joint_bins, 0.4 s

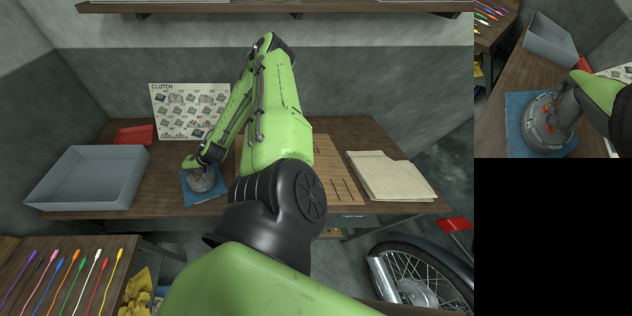R joints -52 109 130 -38 106, 382 -318 95, 0 0 -100, 100 7 0, 5, tips 18 33 106, 19 61 108, 6 44 76, -10 41 67. Torso joints 772. Base. Head -66 52. Camera 81 -69 670, 25 -56 -79, -91 -41 0

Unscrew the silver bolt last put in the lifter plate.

128 128 128 129 128 0 127 134 127 129 122 127 128 128 128 128 128 128 128 128 128 128 128 128
